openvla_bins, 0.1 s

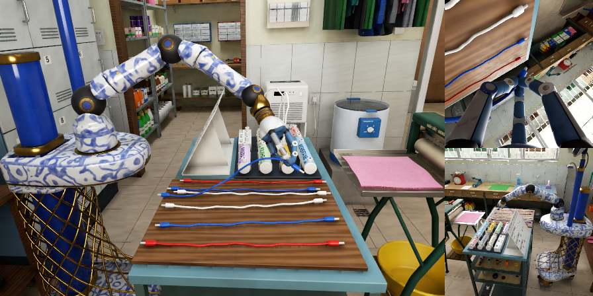R 200 36 904, 39 83 -40, 48 -55 -68, 0, tips 0 -9 148, 5 3 146, -8 5 149. Base. Camera 1345, -4 -93 -37

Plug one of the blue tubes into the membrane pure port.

113 110 130 115 110 142 0 128 128 128 128 128 128 128 128 128 128 128 128
